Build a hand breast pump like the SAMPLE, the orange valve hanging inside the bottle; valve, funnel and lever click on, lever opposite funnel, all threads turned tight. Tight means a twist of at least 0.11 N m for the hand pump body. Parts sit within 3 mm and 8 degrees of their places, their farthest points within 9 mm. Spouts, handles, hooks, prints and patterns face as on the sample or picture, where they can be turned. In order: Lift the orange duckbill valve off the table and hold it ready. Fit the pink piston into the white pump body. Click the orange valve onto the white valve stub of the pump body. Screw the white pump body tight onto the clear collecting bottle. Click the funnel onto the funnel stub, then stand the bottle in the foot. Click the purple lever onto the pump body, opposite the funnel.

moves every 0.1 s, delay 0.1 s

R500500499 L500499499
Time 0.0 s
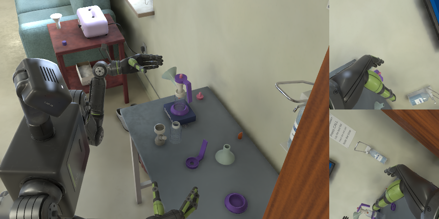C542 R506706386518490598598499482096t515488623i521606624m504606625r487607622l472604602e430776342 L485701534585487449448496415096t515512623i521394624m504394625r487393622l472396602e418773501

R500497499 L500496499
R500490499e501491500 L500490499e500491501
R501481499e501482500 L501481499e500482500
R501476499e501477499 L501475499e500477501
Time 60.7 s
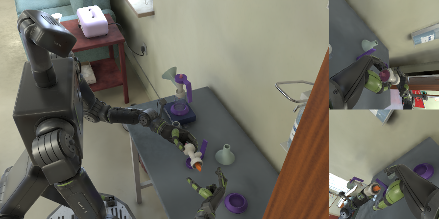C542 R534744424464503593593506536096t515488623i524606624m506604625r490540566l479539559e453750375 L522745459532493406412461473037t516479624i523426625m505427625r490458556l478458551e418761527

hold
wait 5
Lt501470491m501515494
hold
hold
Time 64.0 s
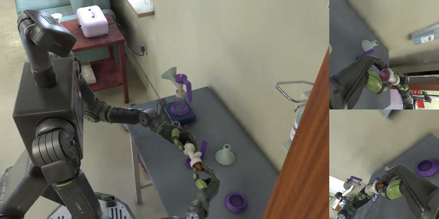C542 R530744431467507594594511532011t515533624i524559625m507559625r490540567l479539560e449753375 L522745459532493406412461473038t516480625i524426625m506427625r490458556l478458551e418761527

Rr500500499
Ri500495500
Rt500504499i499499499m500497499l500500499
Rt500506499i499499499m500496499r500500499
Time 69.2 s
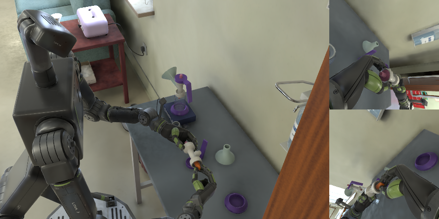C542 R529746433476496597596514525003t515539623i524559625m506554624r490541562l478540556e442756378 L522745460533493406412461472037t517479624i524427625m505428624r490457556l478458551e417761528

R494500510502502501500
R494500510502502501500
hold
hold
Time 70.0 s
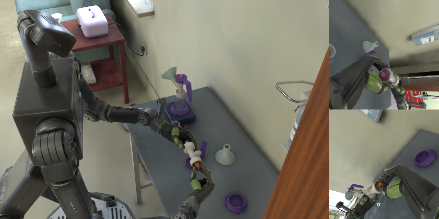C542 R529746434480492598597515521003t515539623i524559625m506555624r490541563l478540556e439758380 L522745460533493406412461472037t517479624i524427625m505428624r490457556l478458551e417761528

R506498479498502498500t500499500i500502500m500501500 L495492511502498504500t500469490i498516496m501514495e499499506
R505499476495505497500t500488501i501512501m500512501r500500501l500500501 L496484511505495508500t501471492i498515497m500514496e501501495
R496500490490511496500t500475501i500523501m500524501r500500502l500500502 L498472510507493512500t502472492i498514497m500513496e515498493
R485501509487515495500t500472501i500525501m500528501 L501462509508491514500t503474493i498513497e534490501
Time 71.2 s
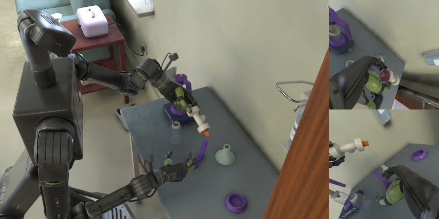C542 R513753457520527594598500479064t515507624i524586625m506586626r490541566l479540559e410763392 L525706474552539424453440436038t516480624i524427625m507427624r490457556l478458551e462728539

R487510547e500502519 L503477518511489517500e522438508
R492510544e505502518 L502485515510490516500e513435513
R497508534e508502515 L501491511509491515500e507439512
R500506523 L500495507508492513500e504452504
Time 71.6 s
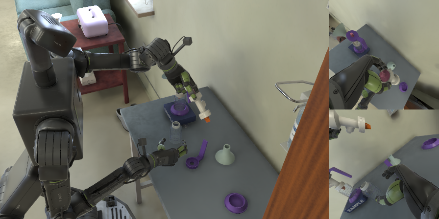C542 R507757477522529593597500477064t515507624i524586625m506586626r490541566l479540559e409764400 L526697482550563441480442421038t516480624i524427625m507427625r490457556l478458551e472699543

R501503511 L499497503505495508500e502471500
hold
L499499499
hold
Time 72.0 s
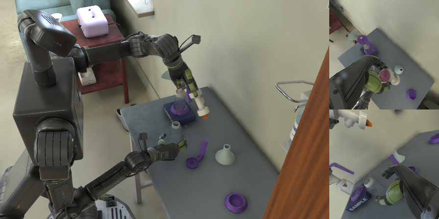C542 R508759484522529593597500477064t515507624i524586625m506586626r490541566l479540559e411764405 L526697484546573450493446416038t516480624i524427625m507427625r490457556l478458551e473686544

hold
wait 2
R499500498 L499499498
hold
hold
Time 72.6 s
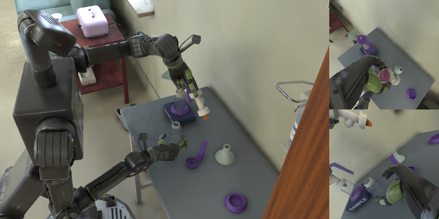C542 R508759483522529593597500477064t515507624i524586625m506586626r490541566l479540559e411764404 L526697484546573449493446416038t516480624i524427625m507427625r490457556l478458551e473686544

hold
R501500507500500499500
R502501514
R503503519e508500512 Lt503476494
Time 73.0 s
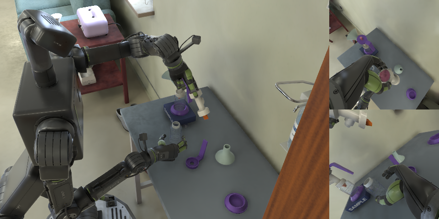C542 R508759483522529593597500477064t515507624i524586625m506586626r490541566l479540559e411764405 L526697484545573449493446416038t516480624i524427625m507427625r490457556l478458551e473686543

R504504521t500505500i500495500m500495500e511500509
R504504518t501509500i500496500m500496499e512500507
R502503514t500504500i500496500m500496500e509500505
R501501508t500504500i500495500m500495500e507500501
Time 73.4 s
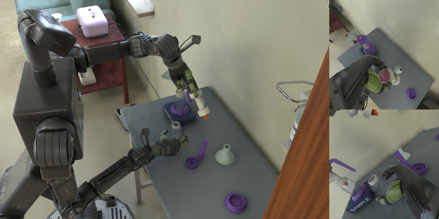C542 R510762492522529593597499477056t515512624i524582626m506583625r490541566l479540559e415764409 L526697484546573449493446416038t516480624i524427625m507427625r490457556l478458551e473686543

R500500503t500503500i500495500
Rt500504500i500495500m500495500
Rt500499500i500499500m500495500
Rt500502500i500499500m500499500
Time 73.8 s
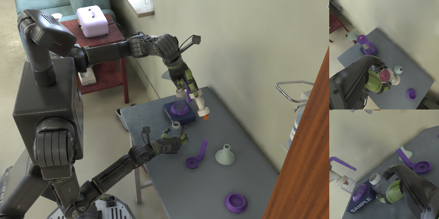C542 R511762495522529593597499477048t515515625i524578626m506578625r490541566l479540559e417764410 L526697484546573449493446416038t516480624i524427625m507427625r490457556l478458551e473686544

Rt501516498i499493499m500494498r500500499l500500499
R499498499t502530493i499486497m500488496r500500497l500500497
R499491499t503536489i498482496m500484494e506501495 L500501500498501500500
R498482499500500499500m500484495r500500497e508501494 L500504500495502500500e496502509
R495474496498504496500t503535490i498480496m499482495r500500497l501501498e499500500 L502508497496502500500e496498509
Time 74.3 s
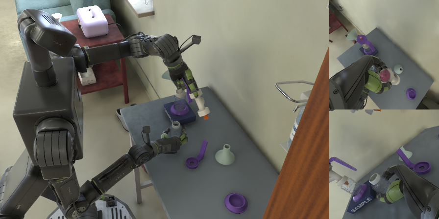C542 R511761495522529593597499477044t515517624i524577625m506577625r490541563l479540557e417764409 L526697484545573448492445417038t517480624i524427625m507427625r490457556l478458551e473686544

R492469490496509492500l501501498e486499506 L504510494497501501500e498495504
R490467479494514489500r500500497l500501498e477498505 L503507494e499494502
R491467468493517487500e476498500 L501502497e499494502
R499472462493518486500t503536489r500501497l500500498e486499492
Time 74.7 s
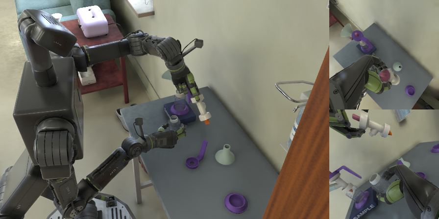C542 R508749490537531588593488465044t515517624i523576625m506576625r490541560l479541555e413764410 L528701482543570444491441420038t517480624i524427625m507427625r490457556l478458551e472685546

R509478460493517486500e501501484
R521485460493516487500r499501498l500501498e516502479 L500499499
R529491462494515488500e527502477
R534496467494514489500e535500477
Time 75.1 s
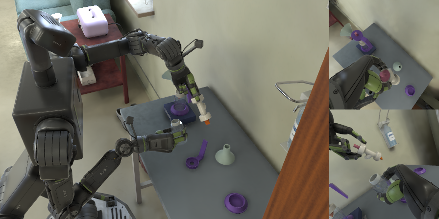C542 R511740475560530574579468448044t515517624i523576625m506576625r491541558l479541553e412764404 L528701482544570444491441420038t517480624i524427625m507427625r490457556l478458551e472684547

R538498472494513489500r500501499l500500499e542497478
R541500477494513489500e547494482
R542501481494514489500e546492492
R538497489494515489500e542492504
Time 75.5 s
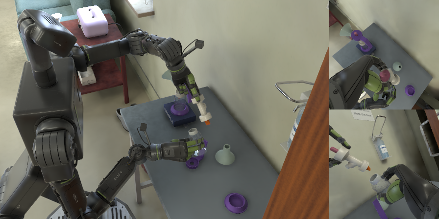C542 R530738459581523555558449436044t515517624i523576625m506576625r490542556l478542551e430763394 L528701482544570444491441420038t517480624i524427625m507427625r490457556l478458551e472684547

R530492498494515488500e541490510
R514488505495512490500e531491512
R502487508496508494500e517495512
R497492506498504498500
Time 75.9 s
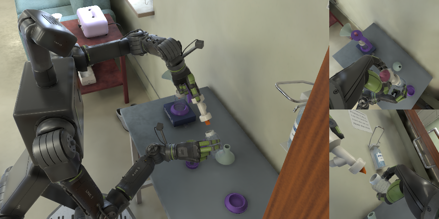C542 R544736456592513536536437431044t515517624i523576625m506576625r490542556l478542551e446759397 L529701482544570444491441419038t517480624i524427625m507427625r490457556l478458551e472684547

hold
hold
hold
L500504497499500499500
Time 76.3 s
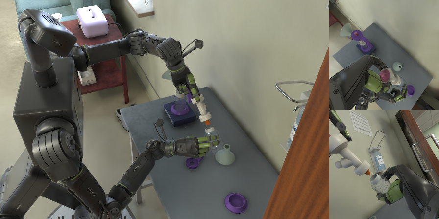C542 R543733458594511531530434431044t515517624i523576625m506576625r490542556l478542551e447759399 L528701482544570444491441420038t517480624i524427625m507427625r490457556l478458551e472684547

L500509494
L502511492
L504510492
L504508493
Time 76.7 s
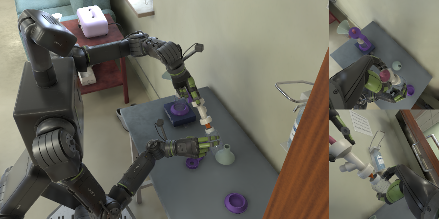C542 R544733458594511531530434431044t515517624i523576625m506576625r490542556l478542551e447759399 L529704480544570443491441420038t517480624i524427625m507427625r490457556l478458551e472686546

R499498500500500499500 L503507494
R499498500 L502505495
L501504496
L501503497
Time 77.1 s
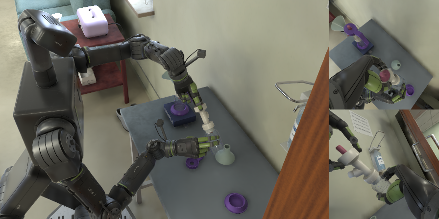C542 R544733458594510531530434431044t515517624i523576625m506576625r490542556l478542551e448759399 L531708477544570443491441420038t517480624i524427625m507427625r490457556l478458551e473688543

L501502497
L500501498
hold
hold
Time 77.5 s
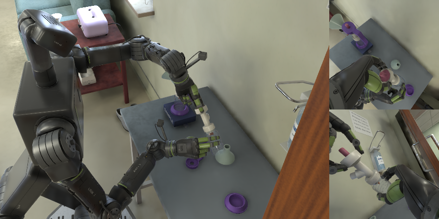C542 R544733457595510531530434431044t514517624i523576625m505576625r490542556l478542551e448759399 L532709476544570443491441420038t517480624i524427625m507427625r490457556l478458551e473688543

hold
R499498500498496503500 L500500500505510492500
R500497499496493505500 L500500500511520485500
R499496499495490507500 L499500500515529479500e490499521
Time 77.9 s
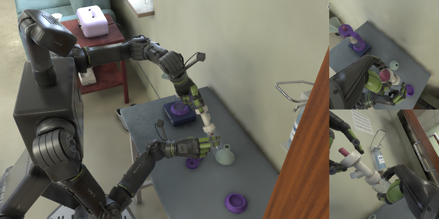C542 R544734457593514534534433434044t514517624i523576625m505576625r490542556l478542551e447759398 L532710476544569443479446418038t517480624i524427625m507428625r490457556l478458551e473689544

R499496499494487509500 L500499500518534475500
R500496499493486510500t506536489m500482494 L500499500520537472500
R500496498492486510500 L500500500520538472500e480502531
R500496499492486509500 L501500500520538473500
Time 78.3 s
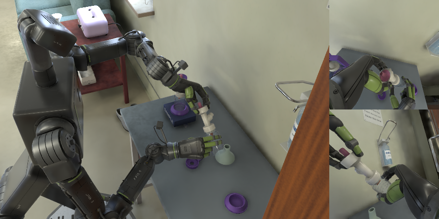C542 R544733457582530548555434448044t514517624i523576625m505576625r490542556l478542551e448757388 L533709476541570441426487434038t517480624i524427625m507428625r490457556l478458551e467689555

R500496499493486509500 L501499500520537472500
R501495499493486510500 L500499499520537472500e478503525
R501496499493486510500 L500500499520538473500
R500496499493486510500 L501500499520538472500e484488517
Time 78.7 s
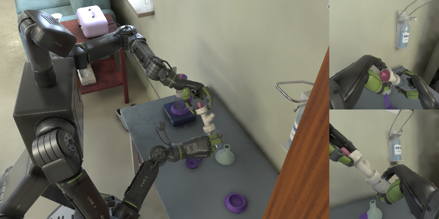C542 R544733457565547559572438469044t515517624i523576625m506576625r490542556l478542551e456749375 L533709476537573442408536486038t517480624i524427625m507428624r490457556l478458551e458690567

R500497499492487510500 L501500499519538472500
R501496500492486510500 L501499498519538473500t500476494
R501496500493486510500 L501498498519537473500
R501496499493486511500 L501498499520537472500e512459480
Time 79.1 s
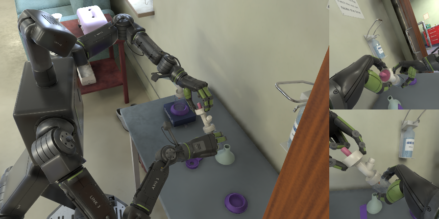C542 R544733457547561564584446489044t515517624i523576625m505576625r490542556l478542551e465735364 L533709476536575444434562541038t517480624i524427625m507428624r490457556l478458551e453679571

R501497499493486511500 L501499498520537472500
R501497500493486510500 L501499498520538473500
R501497501493487510500 L500499498520537473500
R501496501492487510500 L500499498521537472500
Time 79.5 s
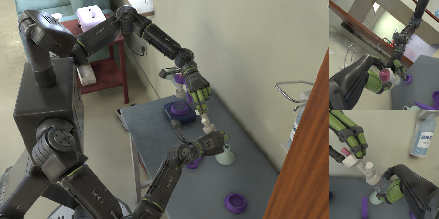C542 R545733457524573564591460512044t515517624i523576625m505576625r490542556l478542551e473718357 L533709475537576447496558581038t517480624i524427625m507428625r490457556l478458551e459666562

R501496500492486511500 L499499498521537472500
R502496500493486511500 L499498498520537472500
R502497501493487510500 L500498498520538472500e516488462
R501497502493487510500 L500498498521537472500
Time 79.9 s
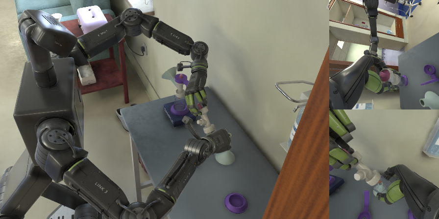C542 R545733457496583556591479537044t515517624i523576625m506576625r490542556l478542551e480704358 L533709474541575449566514574038t517480624i524427625m507428625r490457556l478458551e466662550

R500497502493487510500 L499498498521536473500
R499497502494488509500 L498498498518531477500e507494478
R499498503495491507500 L499498499513524482500
R499498503497495504500 L500498499507513490500
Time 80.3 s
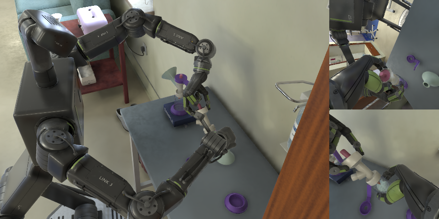C542 R545733457476585546584495554044t515517624i523576625m506576625r490542556l478542551e486700364 L533710474544574449590469531038t517480624i524427625m507428624r490457556l478458551e470657538

L500498499502504496500
hold
hold
L499498500t500488498i499506499m500506499
L499497501t500499500i500501500m500501500
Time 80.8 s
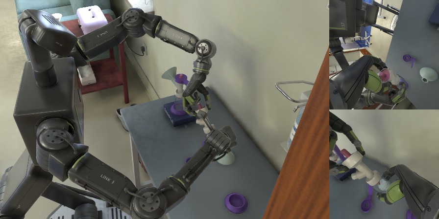C542 R545733457472586543583498556044t515517624i523576625m506576625r490542556l478542551e487699366 L533709474544574449590462523038t517480624i524427625m507428624r490457556l478458551e470656537

L499496502500500499500t500502500i500498500m500498500
R499498500500500499500 L498496503500499500500t500504500i500496500m500496500
R498499500501502498500 L495492505497494504500t499509500i500490500m500489500r500501502l500501501
R498500499502505497500 L494489507493487509500i499491500r500502505l501503503
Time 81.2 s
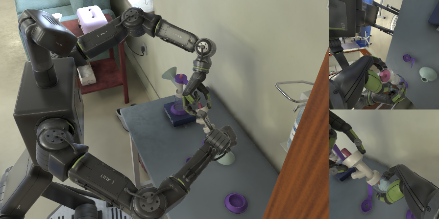C542 R545732457473586544583498556044t516517624i523576625m506576625r490542556l478542551e487699366 L533709474544574449590462523043t517483625i524424625m507425625r490457556l478458551e469655537

R497500499505509494500 L495492506487476517500t499505500i499495500m500494501r500501504l501502505
R496499499507513491500 L498497503481466525500r500503504
R495500500507514490500t502536489 L500499502479462529500r500502504l500500502
R495500500508514489500 L500498501478461529500t499499500l500500502e489513529
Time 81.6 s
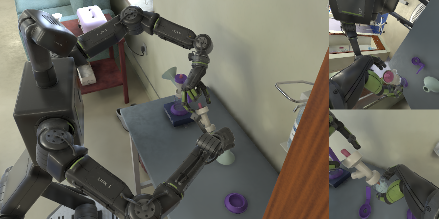C542 R545733457483585550587489547044t516517624i523576625m506576625r490542556l478542551e483700361 L531706476543575450585484550059t516490625i524416625m507416625r490458561l479461555e467658546

R495500500508514489500 L499498501478461528500
R495499500508514490500 L499499502479461528500r500500502l501500502
R496500501508514490500 L499500502479461529500
R497500500508514489500 L499500502479461529500r500499502l500500502
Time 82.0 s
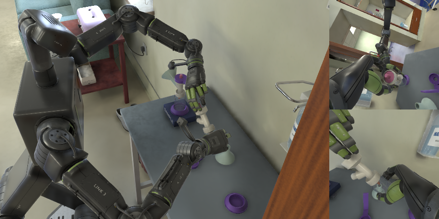C542 R544733457511578561592468523044t515517624i523576625m506576625r490542556l478542551e477708356 L532706477539577449530542586058t515490625i523416625m507416626r490461564l478461557e461663559

R497500500508515489500e486537507 L499499501479461528500
R497500500508515489500 L499499501479461528500l500500501
R497500501508514489500 L499500501479460528500
R497500501507514489500 L499500502479460528500
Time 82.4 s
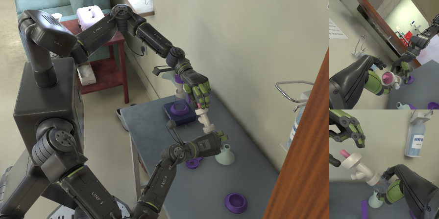C542 R544733457537567565588453499044t515517624i523576625m506576625r490542556l478542551e471724358 L532706477535576445459565564058t515490625i523416625m507416626r490460566l478461559e453668570

R497501500507515489500 L499501502480461528500
R497501501508515489500 L500501502480461528500e508527496
R497500501508514489500 L499500500480460528500
R497500500508514489500 L499499500479460528500
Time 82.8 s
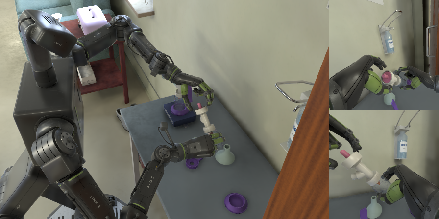C542 R544733457560552561577441475044t514517624i523576625m506576625r490542556l478542551e462740367 L531706478536573442412547505058t515490625i523416625m507416626r490460566l478461559e452682572

R497501500507515489500e482525530 L499499499479461529500e524496475
R497502502507515489500 L499499499480460529500
R498501502508514489500 L500499499481460529500
R498501502508514489500 L500499499480461529500e523493467
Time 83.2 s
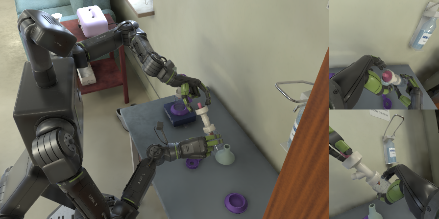C542 R544733457579534551559434453044t514517624i523576625m506576625r490542556l478542551e454752380 L531706478539570440417498444058t515490625i523416625m507416626r490460566l478461559e461682563

R498500502507514489500 L500498499479461528500
R497500503507514490500 L499498498481462527500
R498500502506510492500 L500503496486471521500e513498475
R498499501504506495500 L503506494491482513500t500496500i500505500m500505500
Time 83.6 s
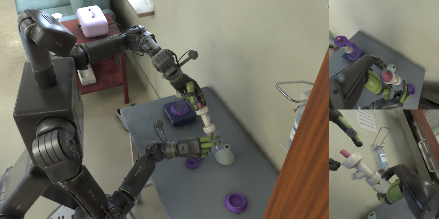C542 R544734457592516536537433435044t514517624i523576625m506576625r490542556l478542551e450757394 L531707478544569442471450419058t515490625i523416625m507416626r490460566l478461559e470681550

R499498500501503498500 L503506494495492506500t500495500i500503500m500503499r500500499
L502504495t500496500i500504500m500505500r500500499
L501502497500500500500t500496500i500505500m500505500r501500500
R499499500500500500500 Lt500496500m500505500r500500501
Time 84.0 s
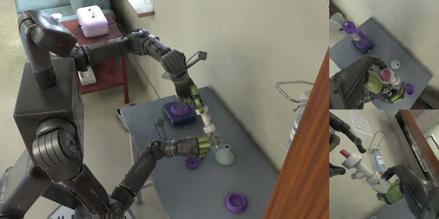C542 R544733458595510531530434431044t514517624i523576625m506576625r490542556l478542551e450758397 L532709476544569443491440421050t515486625i523420625m507420625r490460566l478461559e472682545

Lt500496500i500505500m500506500
Lt500496500i500505500m500505500
L499499500t500496500i500505500m500502500
Lt500495499i500502500m500502499r500500499
Lt501486497i500505499m500506498r500500497l501500498
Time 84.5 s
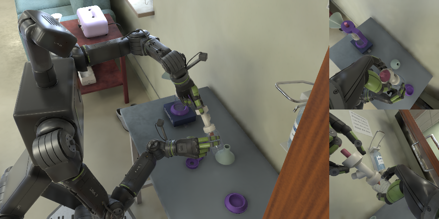C542 R544733458595510531530434431044t514517624i523576625m506576625r490542556l478542551e450758397 L532710475544569443491440420041t515482625i524426626m507427626r490460567l478461559e473682544

Lt502478495i499509498m499510497
Lt502477494i499511497m499511496r500500497l501500497
R498498501t505536489 Lt501477494i498513497m500513496r500500497
Lr500500497l501500497
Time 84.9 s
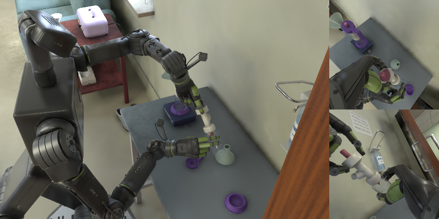C542 R544733458595510531530434431044t514517624i523576625m506576625r490542556l478542551e450758397 L532710475544569443491440420038t515480624i524426626m506427625r490460564l479461558e473682544

Lm500512497r500500497
Lr500500497l500500498
Lt502477494l500500498
R499498500499498501500 L500499499503505496500r500499497l500499498
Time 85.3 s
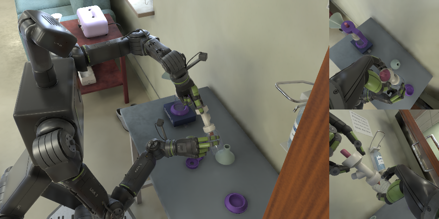C542 R544733458595510531530434431044t515517624i523576625m506576625r490542556l478542551e450758397 L532710476544569443491440420037t515479624i523426625m506428625r490460560l479461554e473682544

R500498499497495504500 L500500500508514489500
R500497498495491506500 L500500500513525482500
R499497498494488508500e503492474 L499500500517533476500r499499499l500499499
R500496498493486510500 L499500500520538472500
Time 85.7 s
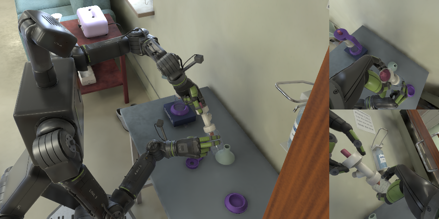C542 R544733458591517537538433436044t515517624i523576625m506576625r490542556l478542551e450758393 L533710476543570442467453418037t516479624i523426625m506428625r490459557l479460552e471682548

R501496498492486511500 L500499500521540471500e481502530
R501496499492486510500 L500500500521539471500t501477494r500499499l500499499
R500496499493486510500 L500499500520539471500
R500497499494488509500 L499500499517533476500
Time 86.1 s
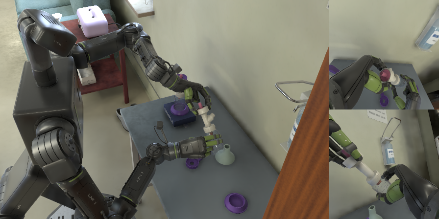C542 R544733458578535552560434454044t515517624i523576625m506576625r490542556l478542551e454752381 L533710476539571441416502446037t516479624i523426625m506428625r490459557l478459551e463683560

R499497499495491506500e508491488 L499499499512523483500e487501514
R499497499497494504500e511488486 L499499499508516488500
R499497499498495503500 L500499499507513490500
R500497499498495503500 L500499500506513491500
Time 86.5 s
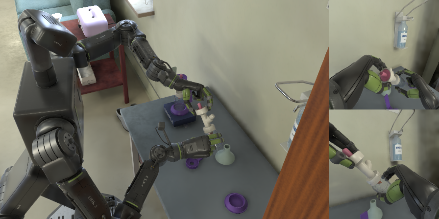C542 R544733458566547559572438468044t515517624i523576625m506576625r490542556l478542551e458746372 L533710476537572442408535485037t516479624i523426625m506428625r490458556l478458551e457684568

R500498500497495504500 L500500500506513491500
R500498500496493505500 L500499500510519486500
R501497500494490508500 L500499499516529478500
R502496500493487510500 L500499498519536473500
